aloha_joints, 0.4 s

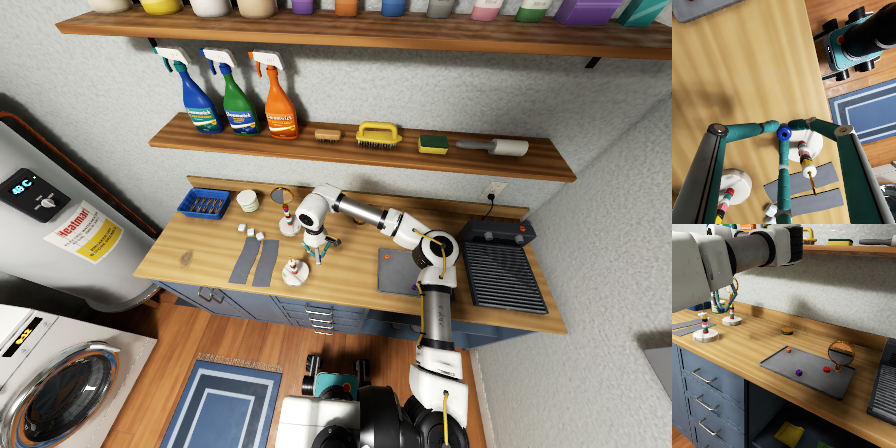R joints 108 10 -92 80 -77 94 120, 509 101 165, -1 0 -100, -63 78 0, 15, tips 0 -13 198, 11 6 199, -13 8 199. Torso joints 311. Camera 109 1 966, 58 5 -82, 7 -100 0
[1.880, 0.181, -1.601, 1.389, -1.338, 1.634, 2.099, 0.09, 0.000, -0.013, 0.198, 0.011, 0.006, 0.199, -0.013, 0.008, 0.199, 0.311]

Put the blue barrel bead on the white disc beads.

[1.930, -0.043, -1.571, 1.159, -1.299, 1.669, 2.114, 0.00, 0.000, 0.001, 0.193, -0.008, -0.004, 0.191, 0.006, -0.005, 0.190, 0.311]
